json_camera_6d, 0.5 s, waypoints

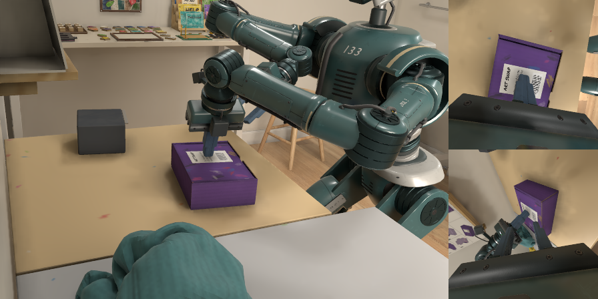R 48 -90 1093, -67 62 -42, 40 77 50, 40. L -34 0 1028, -17 73 67, 96 -5 29, 0. Base. Camera 1275, 7 -92 -39
{"right": {"position": [0.048, -0.090, 1.093], "rotation": [-0.628, -0.164, 0.761, 0.400, 0.770, 0.496], "gripper": 0.040}, "left": {"position": [-0.034, 0.000, 1.028], "rotation": [-0.246, -0.685, 0.686, 0.955, -0.050, 0.292], "gripper": 0.000}, "base": [0.000, 0.000, 0.000]}

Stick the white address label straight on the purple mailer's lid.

{"right": {"position": [0.044, -0.099, 1.103], "rotation": [-0.624, -0.167, 0.763, 0.400, 0.771, 0.496], "gripper": 0.040}, "left": {"position": [-0.010, -0.012, 1.029], "rotation": [-0.245, -0.686, 0.685, 0.955, -0.051, 0.291], "gripper": 0.000}, "base": [0.000, 0.000, 0.000]}
